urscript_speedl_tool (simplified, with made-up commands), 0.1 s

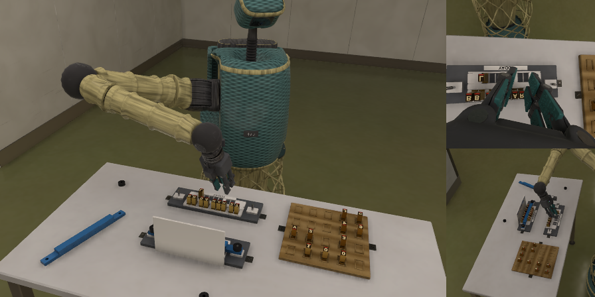R 19 723 1057, 23 91 35, 84 -1 -54, 26. Base. Camera 1703, 1 49 87, 100 -2 0

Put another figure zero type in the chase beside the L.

speedl(in_tool([0.006, 0.280, 0.007, -0.38, 0.01, 0.84]), a=5)
rq_move(188)
set_base([0.000, 0.000, 0.00])
